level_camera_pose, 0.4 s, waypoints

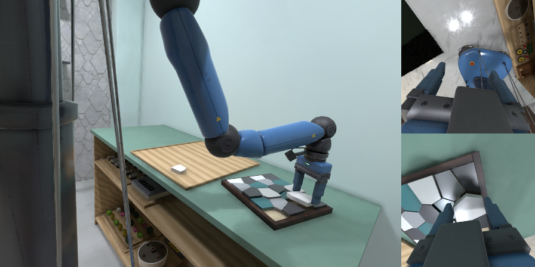R 384 311 620, 0 100 0, 35 0 -94, 67. L -533 315 732, 0 100 0, 100 0 6, 94. Base. Camera 1133, 2 23 97, 99 -11 0
R596578405500600500535500406067 L367579433500600500600500506094 B500500500

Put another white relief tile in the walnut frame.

R596580405500600500536500407058 B501500500
